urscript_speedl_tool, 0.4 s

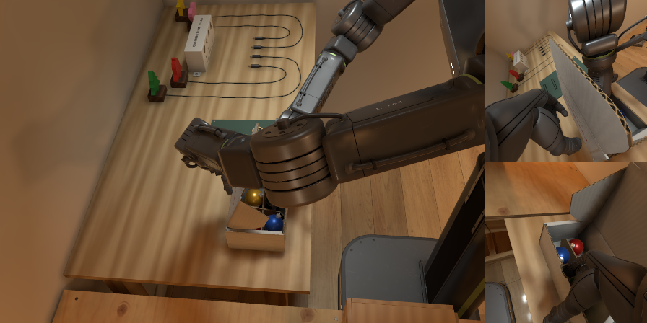R 24 917 609, 35 94 3, -86 33 -39, 56, tips 12 -7 104, 12 86 105, 5 37 62, -8 34 55, -18 33 50. L -104 796 575, 9 96 -27, -6 -26 -96, 25, tips 12 -13 104, 12 -66 105, 5 -37 62, -8 -34 56, -18 -33 50. Base. Camera 983, -8 78 62, 100 10 0

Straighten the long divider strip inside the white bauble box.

speedl(in_tool([0.006, 0.007, -0.007, 0.00, 0.00, 0.00]), a=5) # right
rq_move(79) # right
set_thumb([0.000, 0.000, 0.000]) # right
set_index([0.000, 0.000, 0.000]) # right
set_middle([0.000, 0.000, 0.000]) # right
set_ring([0.000, 0.000, 0.000]) # right
set_little([0.000, 0.000, 0.000]) # right
speedl(in_tool([0.000, 0.000, 0.000, 0.00, 0.00, 0.00]), a=5) # left
rq_move(175) # left
set_thumb([0.000, 0.000, 0.000]) # left
set_index([0.000, 0.000, 0.000]) # left
set_middle([0.000, 0.000, 0.000]) # left
set_ring([0.000, 0.000, 0.000]) # left
set_little([0.000, 0.000, 0.000]) # left
set_base([0.000, 0.000, 0.000])
